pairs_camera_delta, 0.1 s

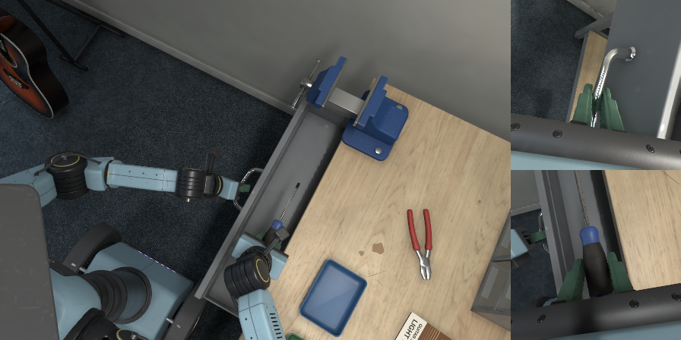R 34 169 1019, 24 -18 95, 88 47 -13, 33. L -35 48 1208, 60 8 80, 76 26 -59, 12. Camera 1951, 0 -25 -97

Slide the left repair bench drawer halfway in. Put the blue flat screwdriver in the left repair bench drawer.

R: position x=-13 y=+10 z=+21 rotation rx=+0.1 ry=-0.3 rz=+0.0 grip=-10 | L: position x=+1 y=+2 z=-1 rotation rx=+0.6 ry=+0.7 rz=+1.1 grip=-12
